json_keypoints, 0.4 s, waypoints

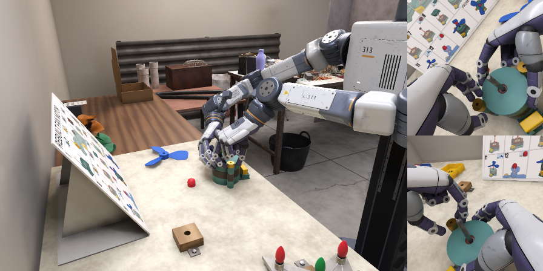R 581 -110 63, -20 77 -60, 97 26 0, 78, tips 15 -2 125, 23 91 126, 6 91 125, -11 43 56, -22 42 51. L 587 -58 82, 0 0 -100, -95 32 0, 26, tips 14 -25 124, 24 -66 125, 5 -67 125, -10 -42 57, -21 -40 52. Base. Camera 942 578 462, -36 -85 -38, -92 40 -2
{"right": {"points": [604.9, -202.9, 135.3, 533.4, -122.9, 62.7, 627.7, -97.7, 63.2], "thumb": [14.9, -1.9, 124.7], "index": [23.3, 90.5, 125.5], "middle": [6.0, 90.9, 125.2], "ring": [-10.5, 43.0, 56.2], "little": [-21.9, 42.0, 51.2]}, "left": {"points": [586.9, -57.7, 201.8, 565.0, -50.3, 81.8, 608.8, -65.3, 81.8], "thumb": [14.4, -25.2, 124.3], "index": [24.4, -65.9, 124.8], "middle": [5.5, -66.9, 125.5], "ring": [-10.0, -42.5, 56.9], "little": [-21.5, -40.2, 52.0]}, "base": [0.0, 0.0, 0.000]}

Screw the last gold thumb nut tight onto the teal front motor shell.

{"right": {"points": [605.2, -202.9, 135.4, 540.8, -121.0, 62.9, 620.7, -99.7, 63.2], "thumb": [15.7, 20.1, 125.8], "index": [22.4, 81.2, 126.6], "middle": [6.7, 80.5, 125.1], "ring": [-10.8, 43.3, 56.0], "little": [-21.4, 41.5, 51.5]}, "left": {"points": [587.2, -59.0, 201.5, 564.5, -65.5, 81.4, 610.3, -50.6, 81.6], "thumb": [14.6, -25.6, 124.2], "index": [23.6, -68.9, 125.4], "middle": [6.6, -68.7, 125.4], "ring": [-10.0, -39.3, 64.2], "little": [-21.2, -39.0, 57.5]}, "base": [0.1, 0.0, 0.000]}
